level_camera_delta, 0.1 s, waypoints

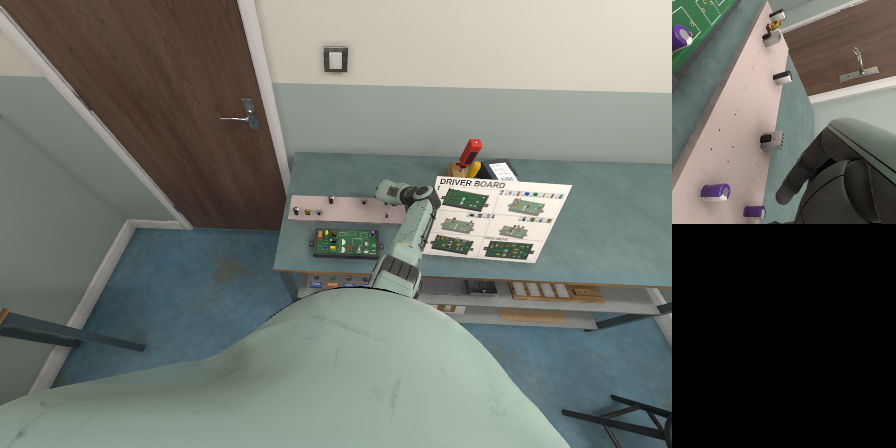R 208 842 665, 20 82 54, -91 -5 41, 10, tips 20 36 149, 21 77 150, 8 52 90, -13 48 80. Base. Camera 899, 0 84 54, 100 0 0

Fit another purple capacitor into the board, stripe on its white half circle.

R499508499499500500501t500499499i500500500m500500500r500500499 B500500500
